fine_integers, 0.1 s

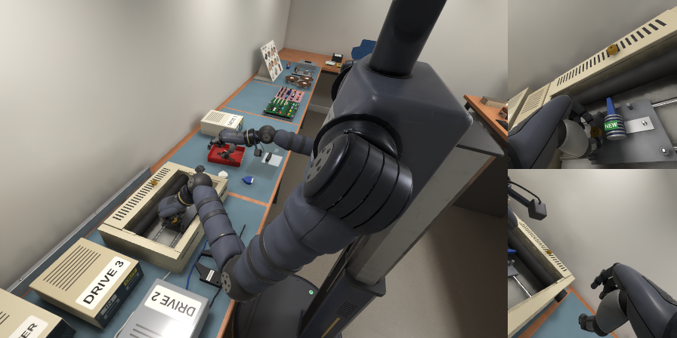R 503 -229 180, 56 10 -82, 77 31 56, 32, tips 15 15 124, 15 79 125, 6 43 74, -10 41 66, -21 39 59. L 522 61 61, 0 0 -100, -94 -35 0, 7, tips 15 -30 125, 16 -60 125, 6 -45 70, -10 -40 63, -21 -40 57. Base. Camera 130 491 764, 21 -74 -63, -93 -35 10
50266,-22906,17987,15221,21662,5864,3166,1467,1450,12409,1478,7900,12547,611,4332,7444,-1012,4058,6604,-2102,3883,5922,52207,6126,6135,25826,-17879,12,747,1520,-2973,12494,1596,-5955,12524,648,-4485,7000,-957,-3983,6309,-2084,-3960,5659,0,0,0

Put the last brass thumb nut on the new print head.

50249,-22903,17998,15222,21664,5863,3197,1473,1456,12410,1480,7902,12545,612,4315,7378,-1024,4032,6590,-2098,3895,5881,52243,6127,6135,25827,-17878,18,0,1319,-4664,12042,1846,-4425,12019,644,-4484,7009,-965,-3977,6316,-2089,-4014,5612,-1,0,-3
